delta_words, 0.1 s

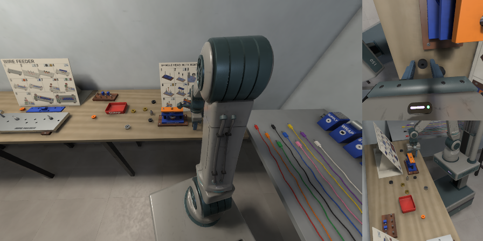R 79 539 468, 0 100 0, -2 0 100, 39. Camera 556, 0 73 68, 100 0 0

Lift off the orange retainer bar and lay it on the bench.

R up 2 tipaway 0
